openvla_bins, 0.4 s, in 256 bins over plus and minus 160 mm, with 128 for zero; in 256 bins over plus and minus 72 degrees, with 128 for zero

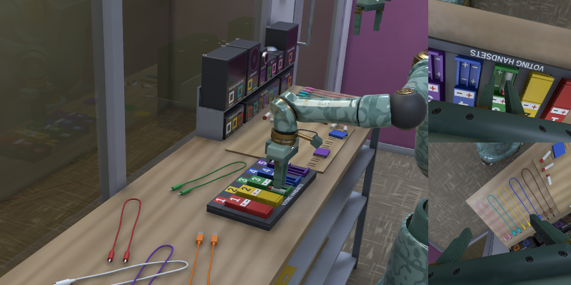R 557 -414 2106, -4 92 40, -76 23 -61, 110. L 176 106 1545, -5 92 40, -48 33 -81, 19. Base. Camera 1555, 4 -91 -40

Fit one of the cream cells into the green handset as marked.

128 128 128 128 128 128 255 129 111 125 128 128 128 44 128 128 128
